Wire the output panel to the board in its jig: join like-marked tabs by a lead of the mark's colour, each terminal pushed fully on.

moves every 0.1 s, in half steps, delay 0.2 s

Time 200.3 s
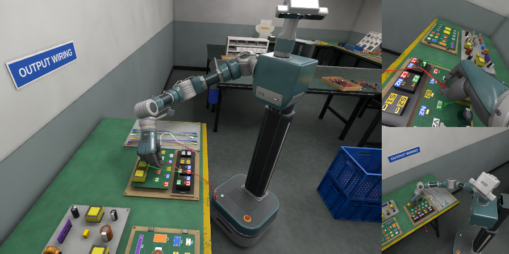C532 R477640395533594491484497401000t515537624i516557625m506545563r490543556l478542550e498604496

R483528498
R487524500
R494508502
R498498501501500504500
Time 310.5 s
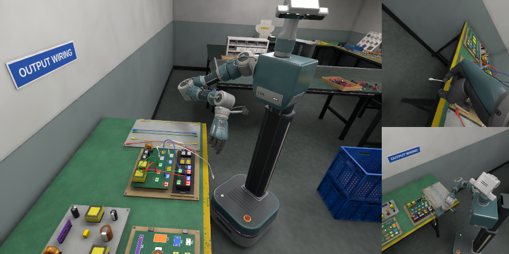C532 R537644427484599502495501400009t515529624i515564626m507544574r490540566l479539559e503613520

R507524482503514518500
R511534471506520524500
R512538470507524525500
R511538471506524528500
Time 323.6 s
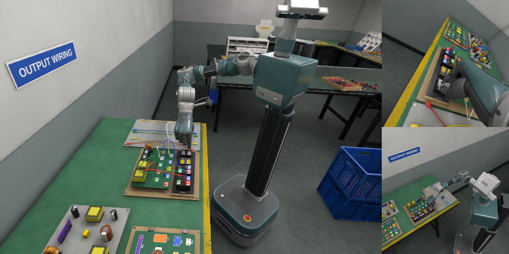C532 R505639426511599492485494401000t515539624i517554626m506544569r490540561l479540556e500598535

R504524502m500500497r500501497l500500498
R504524502
R505524504m500500497r500501498l500501498
hold
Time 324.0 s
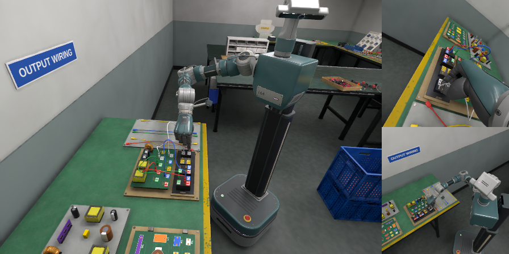C532 R504640426511599491485493401000t515539624i517554626m506544566r490541558l479540553e500599535

Rm500501498r500501498l500501498
hold
R504520502i501489496
R503506500t500506498i500494497m500500502r500499502l500500501
R503494500t500498500i499502499m500499505r500499506l500499503
R502494499t500495500i499506500m500500507l500499505
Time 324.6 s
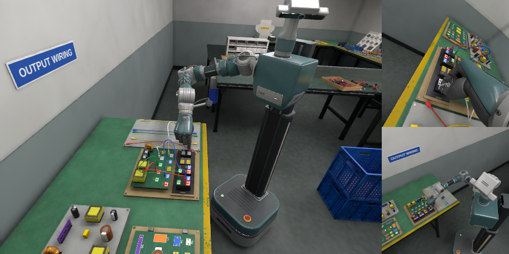C532 R505640426511599492485493401000t515539624i516554626m506545563r490542556l478541551e500599535

R503496500t500495500i499506500m500499504l500499504e498490504
R502498503t500496500m500500502r500500502
R502500503t500498500i500502500m500500502r500500502l500500502
Rm500500502
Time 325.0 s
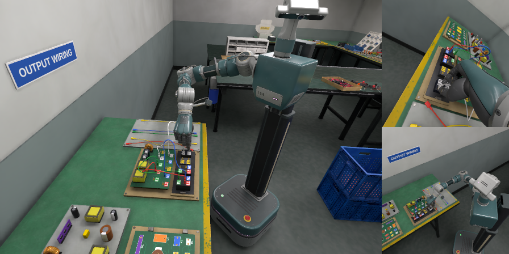C532 R504639426512599493485495401002t515534624i516559625m506544570r490541562l478540556e500597535

Rm500500502r500500502l500500502
Rm500500502r500500502
Rl501499502
hold
Rm500499501
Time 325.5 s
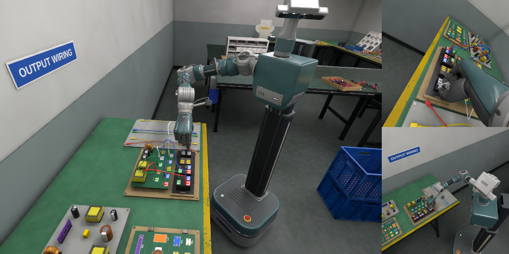C532 R504639426512599493485495401004t515533624i516561625m506544574r491540566l479539560e500597535

R504500499
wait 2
R503488500
R503474500
R504454495
R503446490
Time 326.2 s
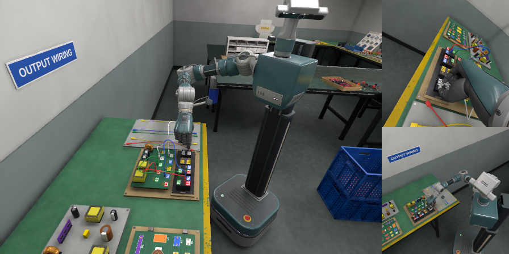C532 R504637426511599493485495401004t515533624i516561625m506543574r491540566l479539560e500597535

R502460493
R503486498
hold
hold
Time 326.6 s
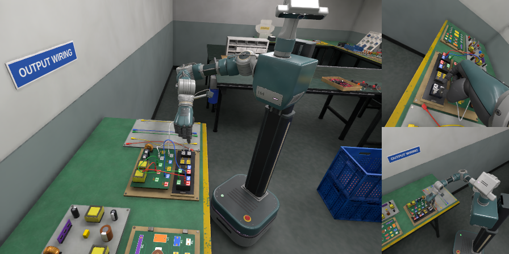C532 R505629425512599493485495401004t515533624i516561625m506543574r491540566l479539560e498594534

hold
Rm499498500r499498500l501499500
Rm499501503r499500503l501500502
Rm500501503l500500502
Rm500501503r499500503l500500502
Rm500501503r499500503l500500502
Rm500501503l500500502
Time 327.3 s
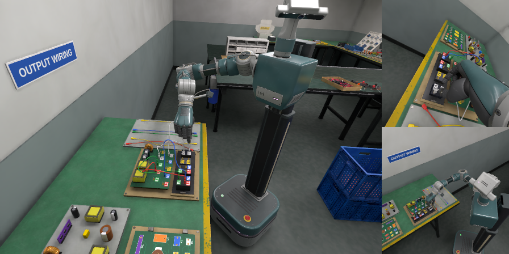C532 R505630425512599493485495401004t515533624i516561625m506544577r489540568l479538562e498595534

Rm500501503r500501503l500500502
Rm500501503r500501503l500500502
Rm500501503r500501503l500501502
Rm500501503r500501503l500501502
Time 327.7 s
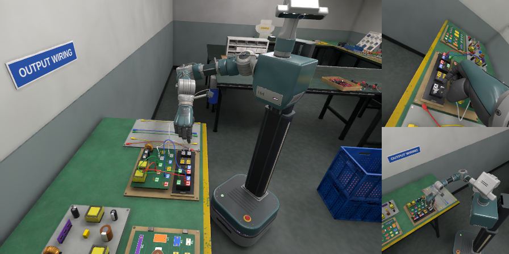C532 R505630425512599493485495401004t515533624i516561625m506545581r489540572l478538564e498595534

Rm500501503r500501503l500501502
Rm500501503r500501503l500501502
R502490499m500502503r500501503l500501502
R504452495m499502503r500501503l500501502
R501412492r500501503l500501502
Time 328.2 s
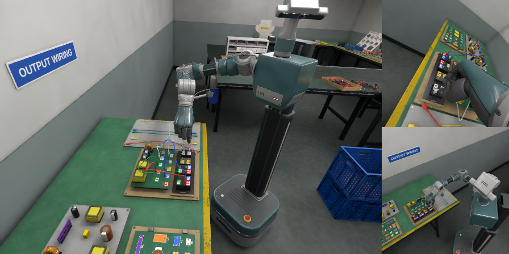C532 R505630425512599493485495401005t515533624i516561625m506546585r489542576l478540567e498594533

R488394497501500502500m500500502r500501503l500501502
R469406512502498503500r500501503l500501502
R444444533505494506500m500500501r500501503l500501502
R422482553506492508500m500500502r500501503l500501502
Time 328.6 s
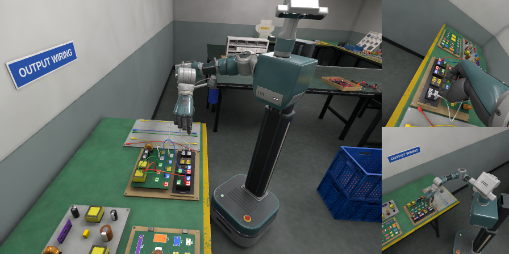C532 R502612424511599493485495401006t515533624i516561625m505547588r489543580l478541570e495588530

R413508560505492509500r500502503l500501502
R412516563506492511500r500501503l500501502
R414520562507492509500m500500502l500501502
R420518557506492508500r500500502l500501502e510488530
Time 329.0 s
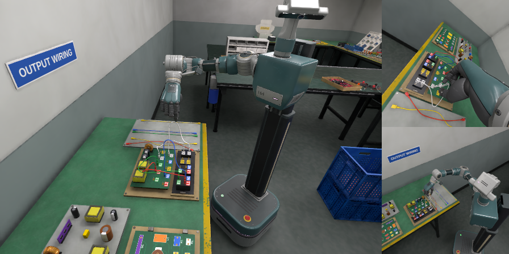C532 R485609436506600497491497400006t515533624i516561625m505547590r489545584l478542572e497585539

R451512535503496508500r500500502l499501502
R484502512m500500501l499501502
Rm500500501r500500502
Rm500500501l500500501
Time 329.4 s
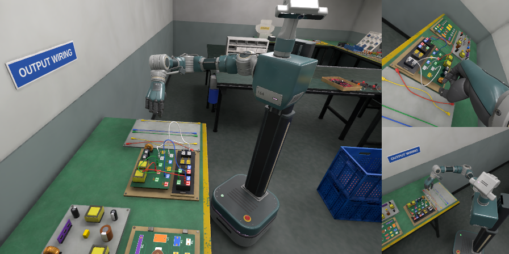C532 R471612446500600500495500400006t515533624i516561625m505547592r489545587l477543575e499583543

R503500500m500500501r500500502l500500501
R503500500m500500501
Rm500500501r500500502l500500501
R499502498500500503500m500500501
R493508498498498507500m500500501r500500502l500500501e503512500
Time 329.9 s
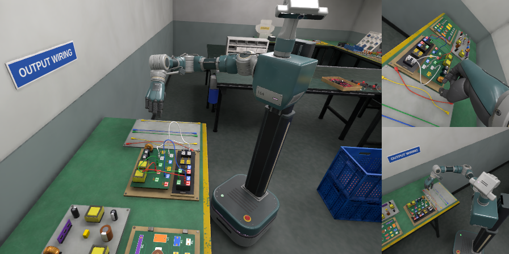C532 R471612445500600501495501400006t515533624i516561625m505547593r489545589l477544577e499583543

R486516501496498511500m500500501e506520505
R477522503495500514500m500500501r500500502l500500501e508528504
R471526505495500519500m500500501e512532509
R465532507494498525500m500500501r500500502l500500501e516536511
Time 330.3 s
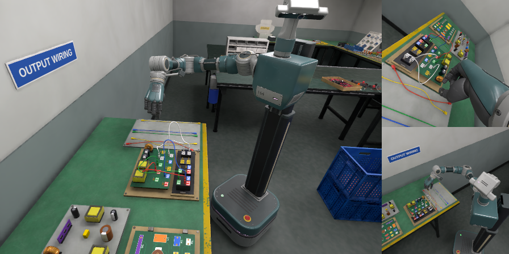C532 R468615445494600499496498400006t515533624i516561625m505547595r489545591l477544578e500587543

R460534513495500526500m500500501e518538514
R456536521496502528500m500500501r500500502l500500501e522540516
R454538528497502532500m500500501e526540520
R454536536501502534500m500500501r500500502l500500501e529540521
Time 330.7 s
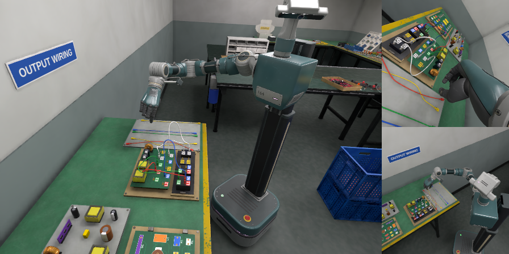C532 R459621448477597495497494400006t515533624i516561625m506547596r489545594l477544579e504595546

R455534543503502533500m500500501e530536522
R457530546504502532500m500500501r500501502l500500501e531532524
R461528548508502529500m500500501e530528522
R467522546508502527500m500500501r500501502l500500501e527524519
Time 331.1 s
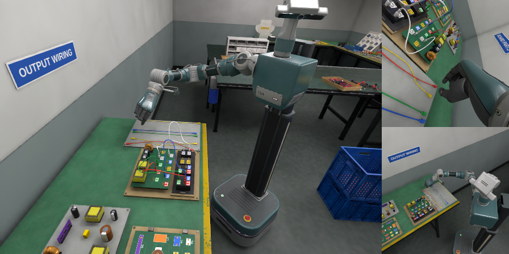C532 R448629456455589496497494400006t515533624i516561625m505547597r489545596l477543580e510602551

R475518542507504522500m500500501e525518519
R481512535506504518500m500500502l500500501e519512515
R488506524505502514500r500500501e513508510
R495502514r500500501l500500501e508504507
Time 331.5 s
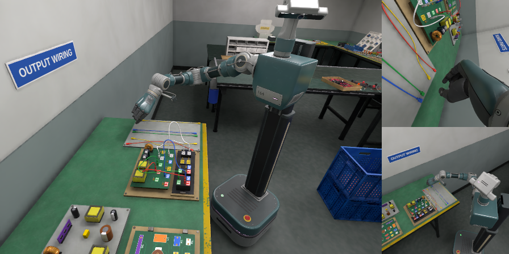C532 R440634466440580502496499400006t515533624i516561625m505547598r489546598l477543581e515606555

R499500506m500500502r500500501
Rr500500502l500500501
Rr500501502
Rm500500502l501500501
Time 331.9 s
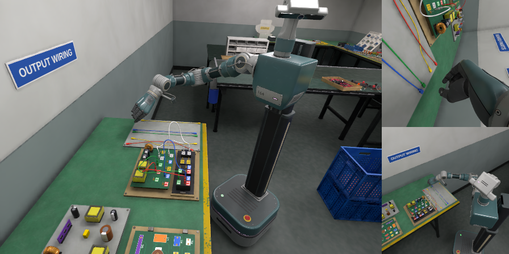C532 R438634468436577503495500400006t515533624i516561625m505547601r489545599l477543582e516607556

R504502499t500502500i500498500m501495482r501493482l501495487
R503512500t500504500i500496500m501496472r501494466l502496477
R503522500t500505500i500496500
R500528500i500498499
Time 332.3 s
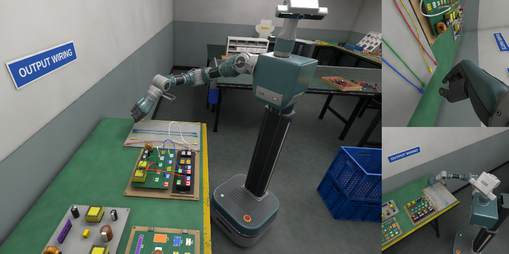C532 R438635468436577503495500400001t515535624i516559625m506543585r490539581l478539569e516607556

R502528499t501507498i501494498m500499497r500501496
R503528500t500501500i500499500m500500499
R503528500t500504499i500496500m500500498r500501498l500500499
R501528502t501507498i501493498m500500497r500500497l500500497
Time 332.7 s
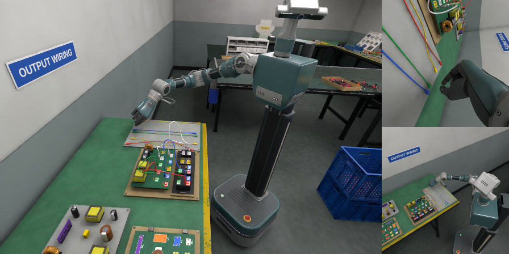C532 R438642469437577503495500400000t515540623i516554624m506543574r490540566l479539560e518609555

R500524500t500498501i500502501m500500501r500500501l500499500
R503514500r500500501l500500501
hold
hold
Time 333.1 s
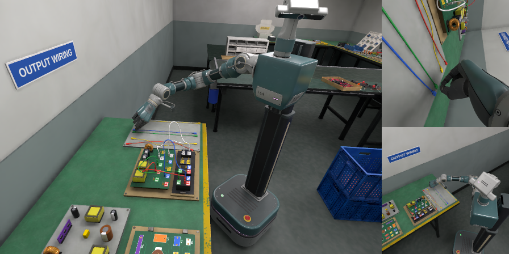C532 R438647469437577503495500400000t515539624i516555625m506543574r490540566l478539559e519611555

hold
R503510500
R504522499
R499524498
R492516499501502502500
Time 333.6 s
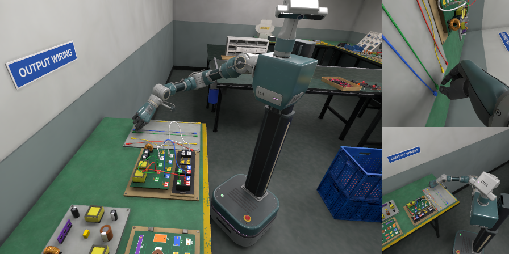C532 R438648469437577503495500400000t515538624i516556626m506543574r490540566l478539559e519612555

R483506501501500502500
R479500499
R473500501
R473500498500498500500
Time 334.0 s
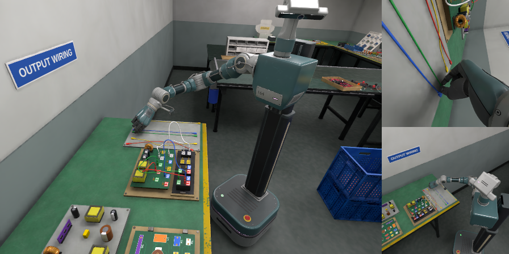C532 R435651469436577504495501400000t515538624i516556626m506543574r490540566l478539559e518613552

R474500500
R476500501t500499500
R486500501
hold
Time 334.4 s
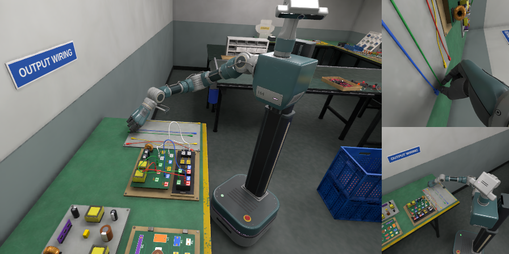C532 R429651469436577503496501400000t515538624i516556626m506543574r490540566l478539559e516613549

hold
hold
hold
hold
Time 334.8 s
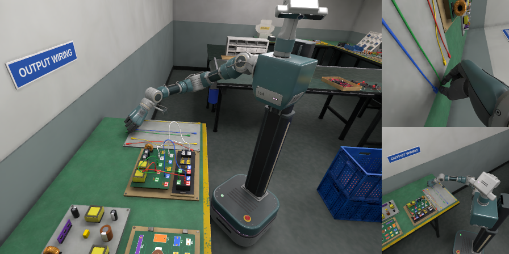C532 R427652469436577503496501400000t515537625i516556626m506543574r490540566l478539559e515613549

hold
Rt500496500i499504500
Rt500493500i499508500
Rt500493500
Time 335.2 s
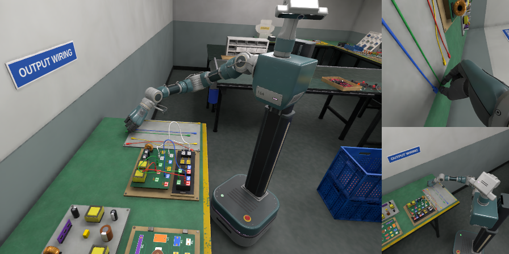C532 R427652469436577503496501400000t515537625i516556626m506543574r490540566l478539559e515613549

hold
hold
hold
hold
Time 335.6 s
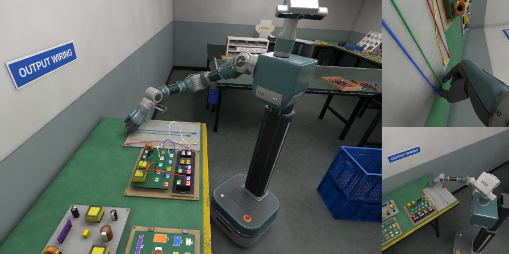C532 R427652469436577503496501400008t515530624i515564626m506543575r490540566l478539559e515613549

hold
R496502501496498501500
R490504500493500501500
R490508500493500501500
R494506499496500501500
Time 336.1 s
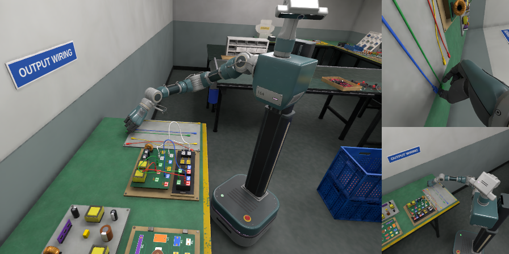C532 R426652469436577501496498400008t515530624i515564626m506543575r490540566l478539559e515613548

R498504501497500500500
hold
hold
R504500499t500503500i500496500
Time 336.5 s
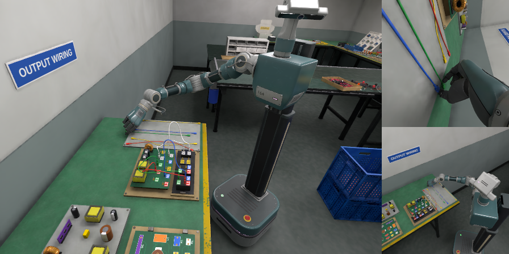C532 R425653469436577499497495400008t515530624i515564626m506543575r490540566l478539559e515614548

R504498499t500505500i500494500
Rt501506500
R504496499t501505500i501494500
Rt501505500i501494500
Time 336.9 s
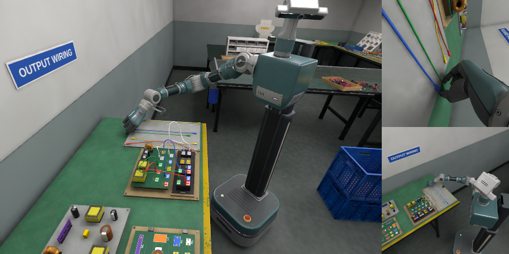C532 R425653469436577499497496400002t514534625i516559626m506543574r490540566l478539559e515614548

Rt501502499i501497499
Rt501506498i501493497m500500498r500500499l501500499
Rt501511496i501490495m500500497r500500497l501500497
Rm500500497
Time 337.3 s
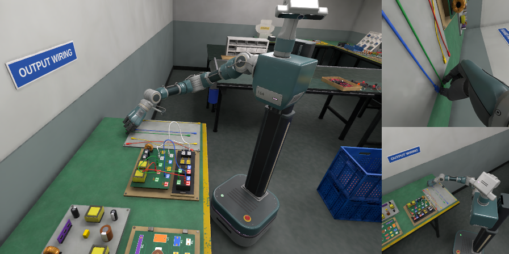C532 R425653469436577499497496400000t515535625i516557626m506543574r490540566l478539559e516614548

Ri502490497m500500497r500500497l501500497
Rt501512496i502488496m500500497r500500497
R504486499504500502500t502514495i503486495m500500497l500500498
R508470497507502499500m500500497r500500497l500500498
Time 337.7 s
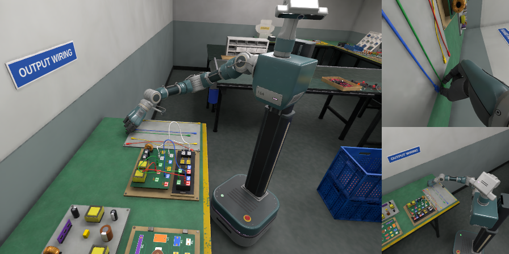C532 R425653469436577499497496400000t515536624i516556626m506543570r490540562l479539556e516614548

R521448494506502495500i502485494m500500497l500500498
R536430495505500491500m500500497r500501497l500501498
R549416495503500488500
R558408493499500486500m500500497r500501498l500501498
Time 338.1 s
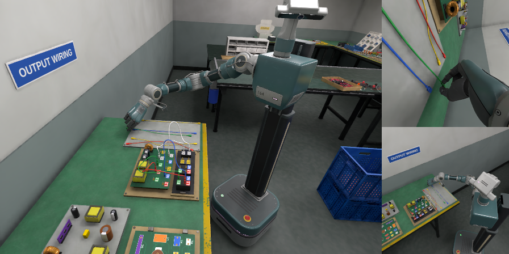C532 R429644468439579503496500400000t514536624i516556625m506544566r490540559l479540553e514610550

R561404491499500486500
R561404491501500484500
R561406491499500483500m500501499r499501499l500501499
R559404492498500484500
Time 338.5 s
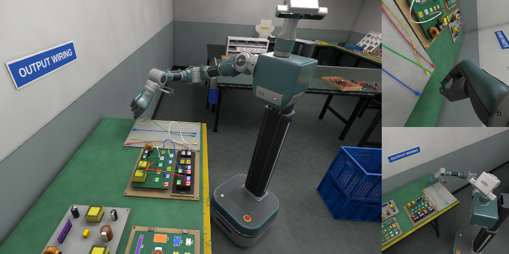C532 R442624467447585503496501400000t514536624i516556625m506544564r490541557l478541551e511601554

R559404492499500486500
R561404491501500484500
R561404491499500483500
R561406491499500483500
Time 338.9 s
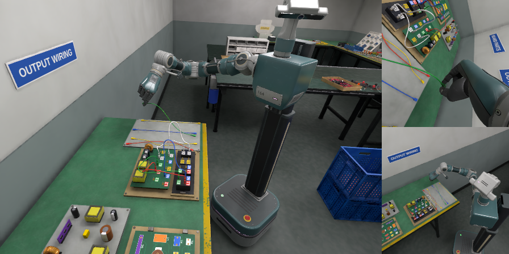C532 R455604465457590502495500400000t514536624i516556625m506545563r490542556l478542551e508594553

R561406491501500484500
R563408489499500486500
R569414485499500486500
R574420478499500486500
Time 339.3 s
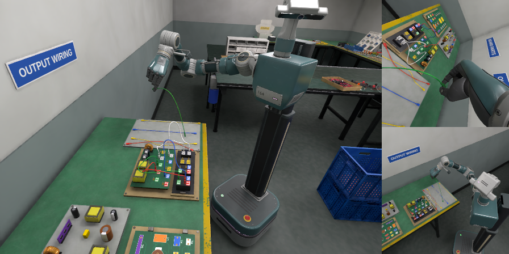C532 R468584463468595502495500400000t514536624i516556625m506545563r490542556l478542551e502589545

R581430470500500487500e471466449
R589440464500500487500e477452467
R593454461501500489500e482444473
R597464455500500490500e484448469
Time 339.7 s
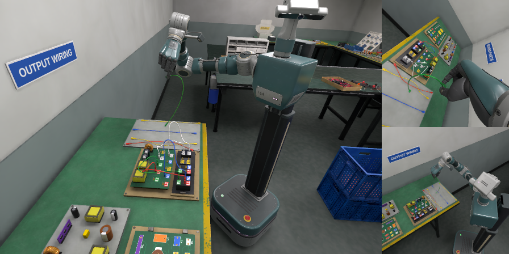C532 R485569457477597501495500400000t514536624i516556625m506545563r490542556l478542551e495581535

R596474448498500491500e483462452
R593482441498498491500e484464447
R585486430499498493500e484462434
R578488422499500493500
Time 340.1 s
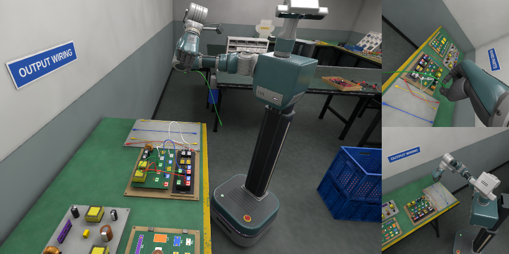C532 R505564446483599501496501400000t514536624i516556625m506545563r490542556l478542551e492571525

R567492410498500494500
R554496403499500496500
R539498397499500496500
R529502394499500496500
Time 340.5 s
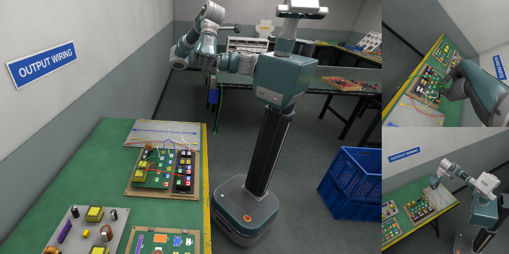C532 R519562428487599501496501400000t514536624i516556625m506545563r490542556l478542551e490565504

R521504393
R518506393498500497500
R518514393
R517528398498502497500
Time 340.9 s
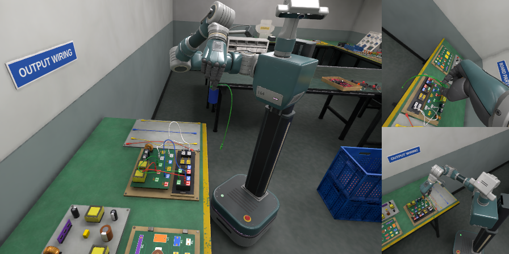C532 R523563405490600502496501400000t514536624i516556625m506545563r490542556l478542551e493562484

R514550411496502495500e518522451
R512574427495504494500
R506592452494506492500
R503604475492506493500e502588503
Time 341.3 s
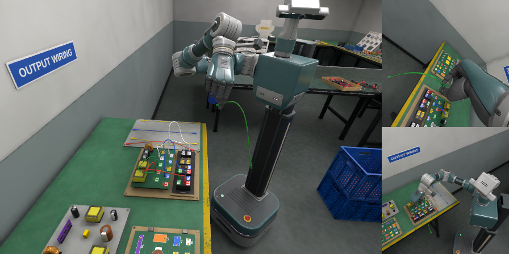C532 R527573385494600500494500400000t514536624i516556625m506545563r490542556l478542551e497566472

R499610493492506493500e499590521
R497610500494506492500
R480604503494506489500
R460596503495506486500
